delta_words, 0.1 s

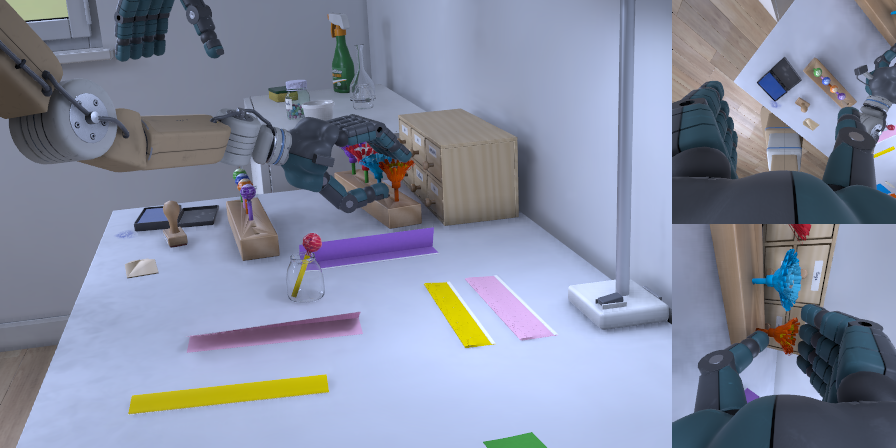R 50 331 1413, 87 35 36, 32 -94 14, 44, tips 0 -36 180, 43 33 184, 14 33 184, -14 33 184, -43 33 184. L -296 108 1547, 0 100 0, 80 0 -60, 156, tips 0 97 180, 43 -93 183, 14 -93 183, -14 -93 183, -43 -93 183. Camera 428, -2 29 96, 100 8 0

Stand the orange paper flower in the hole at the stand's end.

R right 0 tipaway 0 open 1t500500500i500500500m500500500r500500500l500500500 L right 0
